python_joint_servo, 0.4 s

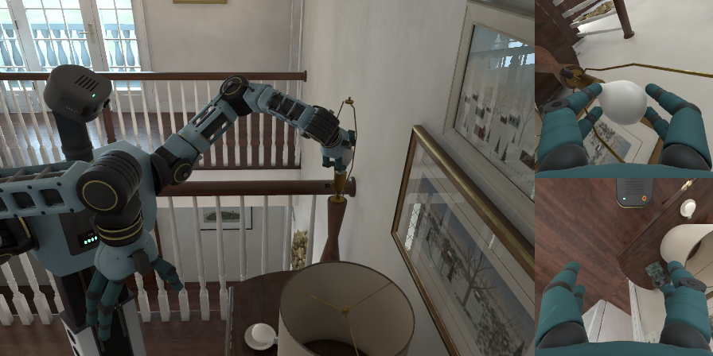R joints 143 18 -123 67 -41 100 128, 493 -128 1474, 0 0 -100, 0 100 0, 112, tips 19 -66 131, 19 66 131, -19 66 131, -19 -66 131. L joints -9 127 10 92 80 -102 -75, 403 598 1438, -14 74 -66, -13 64 75, 56, tips 19 36 131, 19 -36 131, -19 -39 131, -19 36 131. Torso joints 930. Camera 951 -326 1973, -58 64 -51, 74 68 1
right.servo_j([2.490, 0.312, -2.155, 1.168, -0.711, 1.746, 2.240])
right.gripper.move(0.112)
right.move_thumb(0.019, -0.066, 0.131)
right.move_index(0.019, 0.066, 0.131)
right.move_middle(-0.019, 0.066, 0.131)
right.move_ring(-0.019, -0.066, 0.131)
left.servo_j([-0.161, 2.224, 0.169, 1.606, 1.391, -1.778, -1.316])
left.gripper.move(0.056)
left.move_thumb(0.019, 0.036, 0.131)
left.move_index(0.019, -0.036, 0.131)
left.move_middle(-0.019, -0.039, 0.131)
left.move_ring(-0.019, 0.036, 0.131)
torso.move(0.930)

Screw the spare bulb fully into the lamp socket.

right.servo_j([2.492, 0.312, -2.154, 1.169, -0.709, 1.747, 2.242])
left.servo_j([0.046, 2.130, 0.074, 1.760, 1.293, -1.714, -1.448])
left.gripper.move(0.029)
left.move_thumb(0.019, 0.025, 0.130)
left.move_index(0.019, -0.022, 0.129)
left.move_middle(-0.019, -0.026, 0.130)
left.move_ring(-0.019, 0.022, 0.130)
